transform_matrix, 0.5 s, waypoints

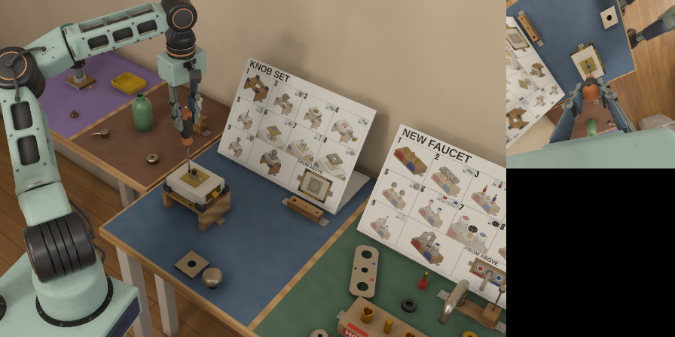R 510 16 1097, 0 1 -100, -92 40 1, 31. Base. Camera -475 -615 1963, 68 31 -66, 42 -91 1
matrix: -0.399 -0.917 -0.004 0.510 -0.917 0.399 0.010 0.016 -0.007 0.008 -1.000 1.097; gripper: 0.031
base: 0.000 0.000 0.000

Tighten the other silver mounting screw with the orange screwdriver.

matrix: -0.999 0.034 -0.011 0.512 0.034 0.999 0.007 0.020 0.011 0.007 -1.000 1.094; gripper: 0.000
